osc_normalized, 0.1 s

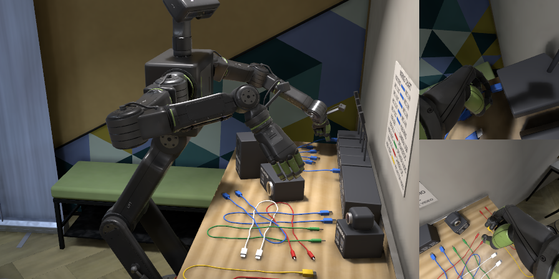R 413 -393 292, 29 46 -84, 60 -77 -21, 19, tips 15 30 125, 21 64 125, 4 64 125, -12 65 122, -27 67 109. L 541 533 30, 31 4 -95, 8 -100 -2, 0, tips 14 -40 105, 19 -53 108, 7 -45 63, -10 -43 56, -22 -42 51. Base. Camera 440 -1563 794, -20 92 -35, 98 21 0

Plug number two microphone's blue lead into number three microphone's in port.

[0.000, 0.000, 0.000, 0.000, 0.000, 0.000, 0.59, 0.000, 0.000, 0.000, 0.000, 0.000, 0.000, 0.000, 0.000, 0.000, 0.000, 0.000, 0.000, 0.000, 0.000, 0.000, 0.008, -0.001, 0.005, 0.001, -0.004, 0.007, 1.00, 0.000, 0.000, 0.000, 0.000, 0.000, 0.000, 0.000, 0.000, 0.000, 0.000, 0.000, 0.000, 0.000, 0.000, 0.000, -0.002, 0.000, 0.001]
